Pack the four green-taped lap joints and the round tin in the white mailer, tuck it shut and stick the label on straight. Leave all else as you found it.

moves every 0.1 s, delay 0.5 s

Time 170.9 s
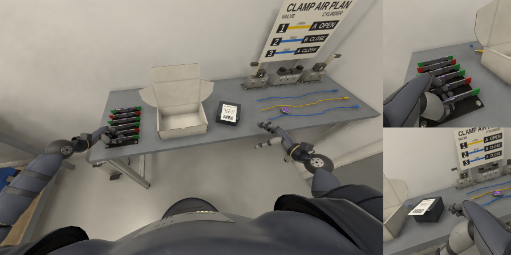C555 R583628330426557537533482593096t515488623i521606624m504606625r487607622l472604602e601616211 L414641331551585515518507402009t515465625i524441626m506440625r490460566l478461559e381597221

Lt502477492i498509496m499507496r500500497l501500497
Lt503474490i498510495m499508495r500500497
L500498499t503475490i497510495r500500497l501500498
L500493499t503477491r500500497l500500498
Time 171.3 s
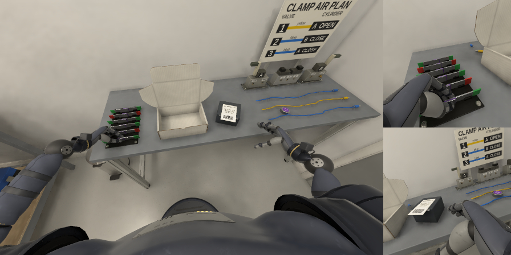C555 R583627330426557537533482593096t515488623i521606624m504606625r487607622l472604602e601616211 L414640331551585516519507402003t515463625i525445627m506445626r490460566l478461559e381597221

L503485500i497510495r500500497l500500498
L509476502498501500500
L518470505495501499500m500507497r500499497l500499498
L530468510491502497500
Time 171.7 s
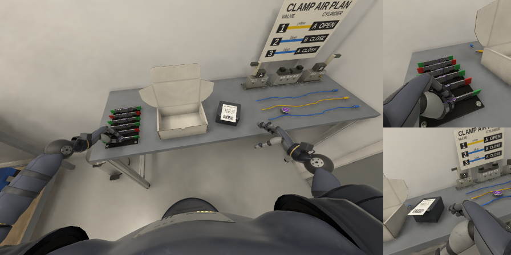C555 R583628330426557537533482593096t515488623i521606624m504606625r487607622l472604602e601616211 L414640331551585516519507402001t515463625i524448626m506446625r490460563l479460557e381597221

L540469513489502496500
L545470514489502497500t505476490i498508496m499509495r500499498l500499498
L547473514490502497500
L549477516491502498500
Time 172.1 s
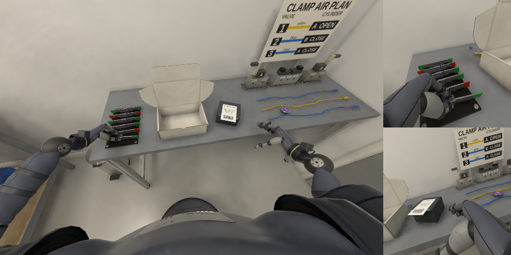C555 R583627330427557537533482593096t515488623i521606624m504606625r487607622l472604602e601616211 L415635332551585514518505402001t514463625i523449626m506446625r490460560l479460554e380595222

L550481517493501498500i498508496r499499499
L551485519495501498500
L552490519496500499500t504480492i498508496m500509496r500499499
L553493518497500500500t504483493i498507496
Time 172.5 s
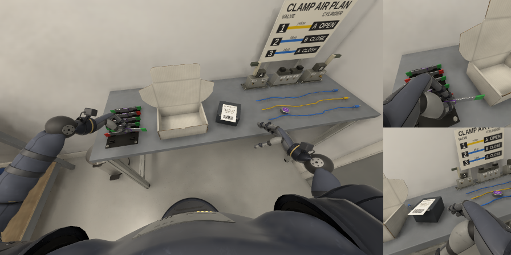C555 R583628330427557537533482593096t515488623i521606624m504606625r487607622l472604602e601616211 L431622336555583501516491402001t513463625i523449626m506445625r490459557l478459552e381597237

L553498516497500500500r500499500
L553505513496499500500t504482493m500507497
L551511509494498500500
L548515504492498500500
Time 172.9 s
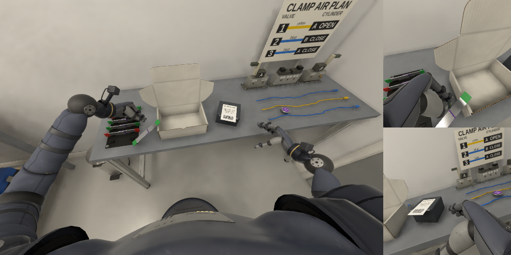C555 R583628330427557537533482593096t515488623i521606624m504606625r487607622l472604602e601616211 L452613343558581491513479403000t513456622i523453625m505449623r490458556l478458551e391601258

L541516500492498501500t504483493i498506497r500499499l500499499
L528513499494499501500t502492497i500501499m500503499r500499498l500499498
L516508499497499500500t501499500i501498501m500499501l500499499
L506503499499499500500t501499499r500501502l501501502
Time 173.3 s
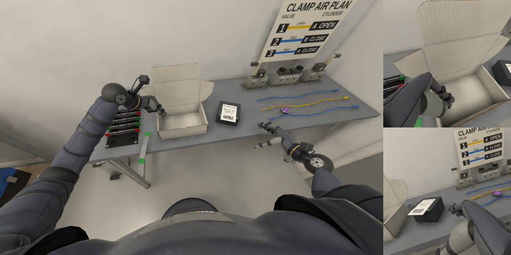C555 R583628330427557537533482593096t515488623i521606624m504606625r487607622l472604602e601616211 L475613350558580486514474404000t513456623i523454624m505449624r490457556l478458551e406604275

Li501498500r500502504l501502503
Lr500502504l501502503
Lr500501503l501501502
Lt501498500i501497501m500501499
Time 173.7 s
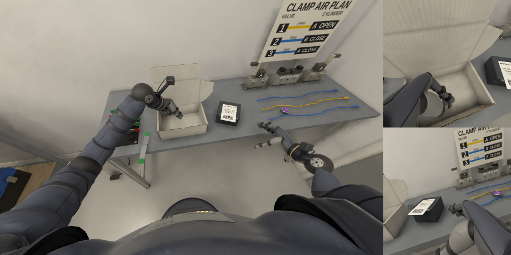C555 R583628330427557537533482593096t515488623i521606624m504606625r487607622l472604602e601616211 L492619350558579479516464408000t513456623i523453624m506449624r490456555l478458550e418606282

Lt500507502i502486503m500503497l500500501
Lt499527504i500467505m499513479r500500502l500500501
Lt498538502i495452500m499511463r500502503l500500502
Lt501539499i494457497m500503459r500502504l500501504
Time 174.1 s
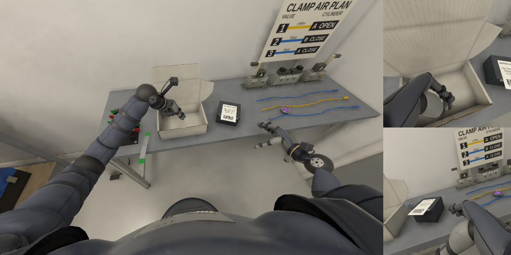C555 R583628330427557537533482593096t515488623i521606624m504606625r487607622l472604602e601616211 L493620350558579479517463409000t514458623i524452625m506448625r490458558l478459553e420606283

Lt502527497i493474495m501498476l500501504
Lt502518496i495486496r500500502l501501503
Lm501499496r500500502l500500502
Li498497499m501498497l500500501
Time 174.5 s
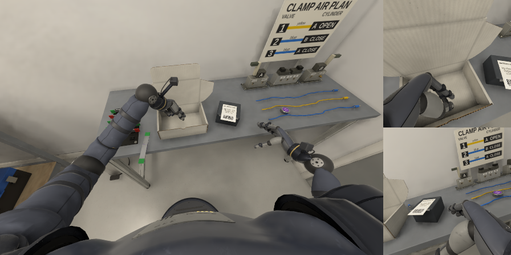C555 R583628330426557537533482593096t515488623i521606624m504606625r487607622l472604602e601616211 L493620350558579479517463409006t513467626i525439628m505454617r490459560l479460554e420606283

Lr500499501
hold
hold
hold
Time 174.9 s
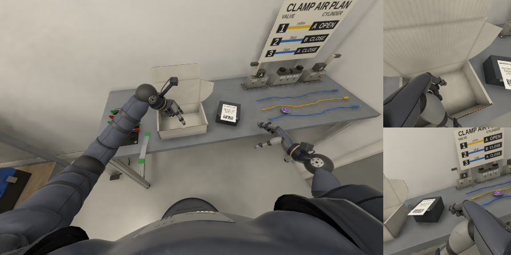C555 R583628330426557537533482593096t515488623i521606624m504606625r487607622l472604602e601616211 L493620350558579479517463409065t514508624i517397625m506458578r490461564l479461559e420606283

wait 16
L497498498501503500500t500494502i500502501
L493495496503507501500t500484502i500510502
L486490492505514502500t500484499i500511502
L481486489508519502500t500489496i500511500
L478486488509522503500t501492491
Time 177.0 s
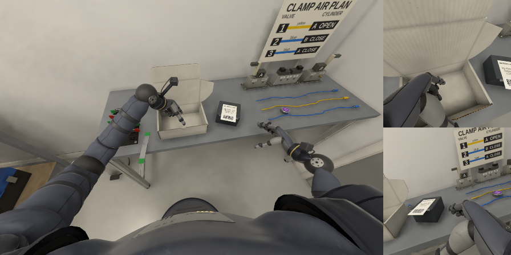C555 R583628330426557537533482593096t515488623i521606624m504606625r487607622l472604602e601616211 L493620350558579479517463409072t515512623i515394624m507456575r490460566l478461559e420606283

L477488488510524503500t501489484i500502497
L477492490510524503500t501490487i500507487
L477497491509524503500t500491491i500511482
L476500491509523503500t500497497i501510485
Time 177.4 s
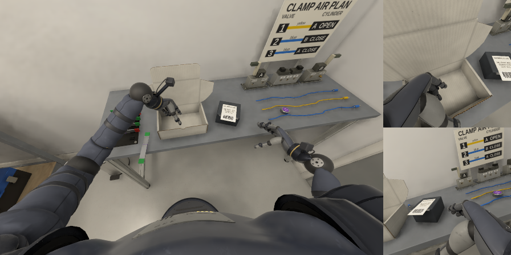C555 R583628330426557537533482593096t515488623i521606624m504606625r487607622l472604602e601616211 L489617348553581475504468405049t515496624i515408627m507456575r490460566l478461559e416605282

L475502491509522503500t500498499i500504497
L475504490508522503500t501495499i500500503m500500499r500500499
L475504490508521503500t500498500i500502499r499500500
L474505489508520503500i501501497
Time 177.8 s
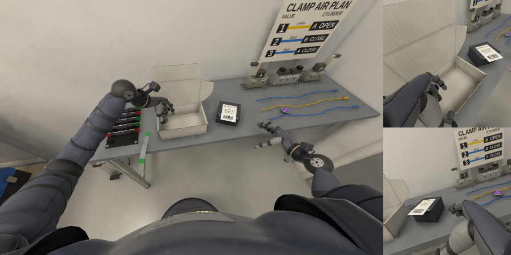C555 R583628330426557537533482593096t515488623i521606624m504606625r487607622l472604602e601616211 L479613343539587472472482406032t516484608i515417618m507456575r490460566l478461559e407601278

L473506488508519503500r500500501
L473508486507518502500t500502500i501502499
L474510486507518502500t500497499i501507498m500500499r500500498l501500499
L477513487507518502500t500500501i500502500m500500501r500500499l501500500
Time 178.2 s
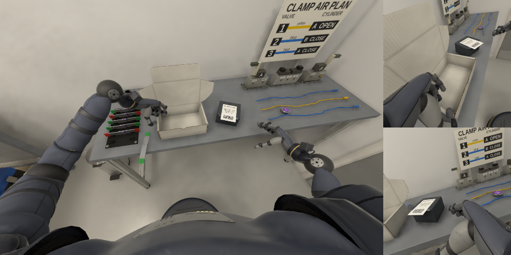C555 R583627330426557537533482593096t515488623i521606624m504606625r487607622l472604602e601616211 L468614339526593472444491418024t517479606i516423611m507456574r490460565l478461559e399599274

L481515488507519502500t500497500i500503500m499500500l500500499
L484519488507519502500t500501500i499498501m500500501r500500501l500500501
L487522488508520502500t500501500
L491525489509521502500
